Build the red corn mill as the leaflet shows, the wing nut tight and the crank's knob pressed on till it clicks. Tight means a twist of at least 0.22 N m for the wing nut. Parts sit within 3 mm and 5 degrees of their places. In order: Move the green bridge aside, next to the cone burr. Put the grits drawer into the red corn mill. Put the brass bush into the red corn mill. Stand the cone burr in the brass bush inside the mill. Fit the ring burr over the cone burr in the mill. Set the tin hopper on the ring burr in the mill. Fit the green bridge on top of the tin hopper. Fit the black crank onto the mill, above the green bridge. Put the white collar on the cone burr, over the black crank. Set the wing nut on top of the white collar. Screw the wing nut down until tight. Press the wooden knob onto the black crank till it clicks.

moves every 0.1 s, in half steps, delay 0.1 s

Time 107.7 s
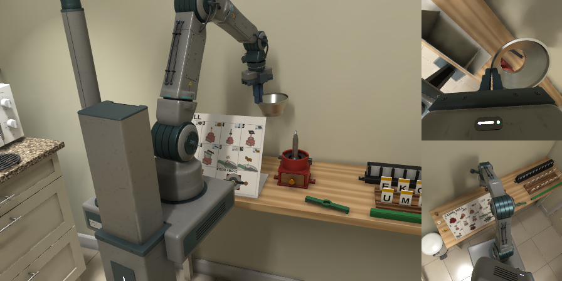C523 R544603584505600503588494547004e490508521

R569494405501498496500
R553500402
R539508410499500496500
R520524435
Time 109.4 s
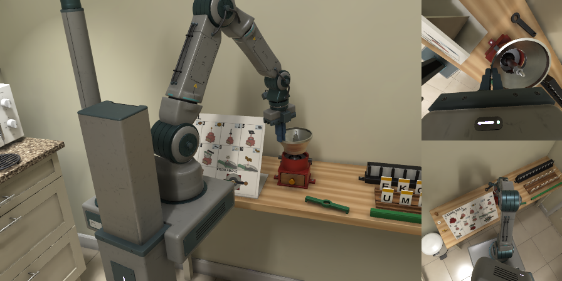C523 R558632558508600504587492548004e502512520

R504506495498500506500
R504510493497500509500
R506510494499500508500
R503512497501500504500
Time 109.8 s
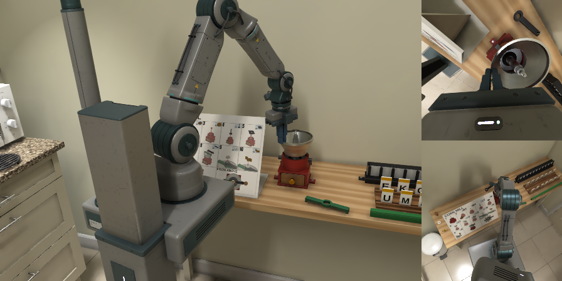C523 R559634557503600502588497548004e505513521

R501512498
R500514500
R500514500
R500516500
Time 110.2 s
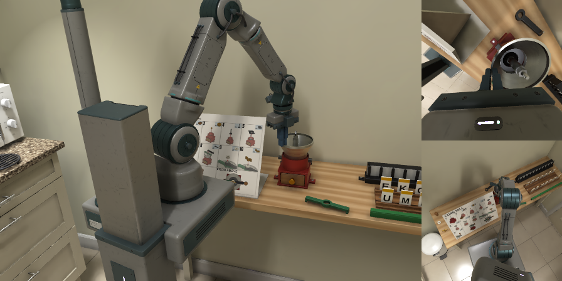C523 R559636556502600502588498548004e507514522

R502516501
R504514501
hold
R508506503500500500500
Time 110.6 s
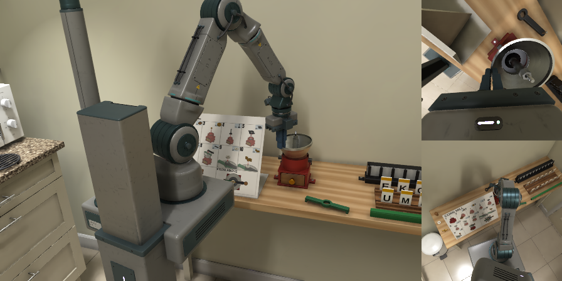C523 R558638556502600502588497548004e508515523

hold
hold
R506502502
R504498501
R504496501
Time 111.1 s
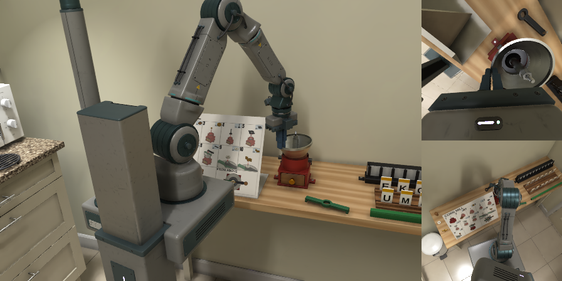C523 R558638556501600502588498548004e508515523

R502494501
R500496500
hold
R500500500
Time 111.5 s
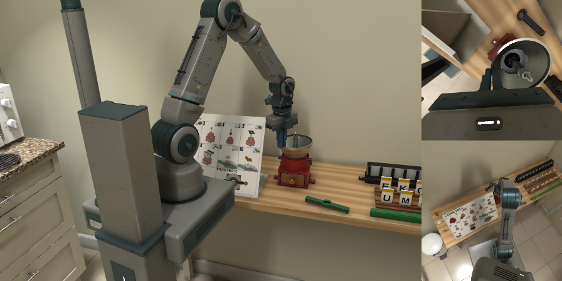C523 R558638556501600502588498548004e507515522

R502504501
R502506501
R502506501
R500504500
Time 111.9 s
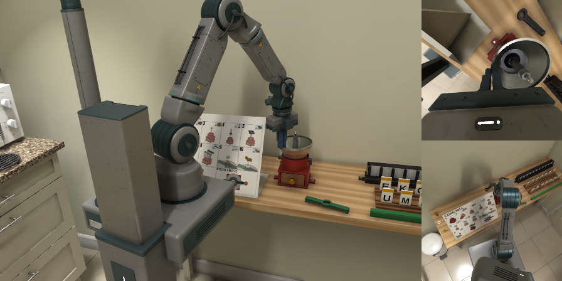C523 R558638556501600502588498548004e508515523

hold
hold
R502506501497500501511
hold
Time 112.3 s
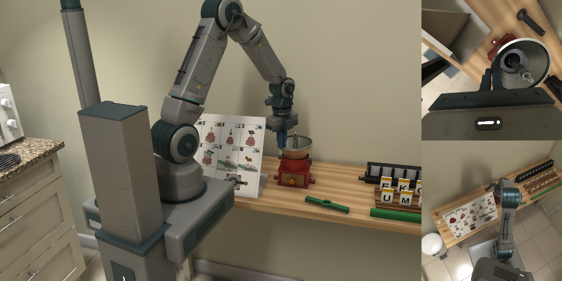C523 R558638556502600502588497548006e508515523

R500504500500500500500
R498498499
R498488499
R500472500
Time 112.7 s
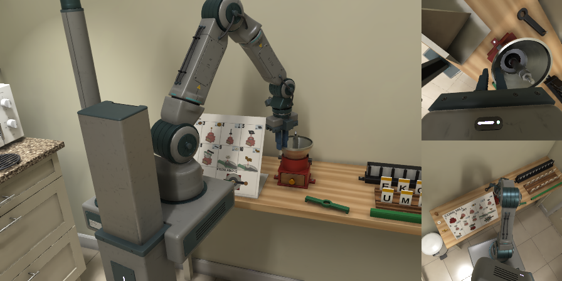C523 R558639556501600502588498548015e508516523

R497460490502500501500
R492458474505498504500
R488472449511496506500
R486490423516496510500
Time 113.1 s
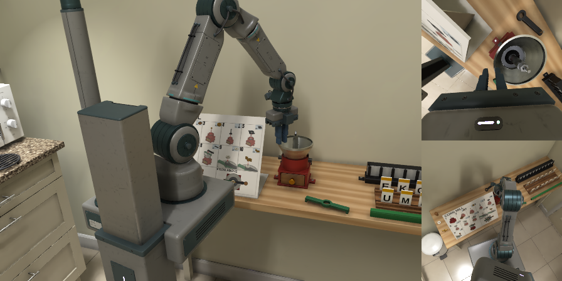C523 R557632553500600504587498549015e505512519

R491512404521496513540
R503532399524494517540
R521552408526494517529
R538568420524492517500
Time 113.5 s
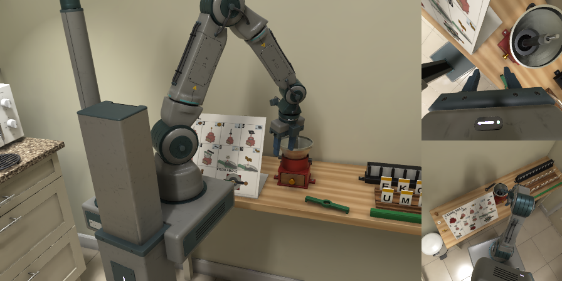C523 R556635535490598519586499551055e508510506

R554576434523492514500
R567578447522494516500
R576574456524494517500
R582568465524494517500
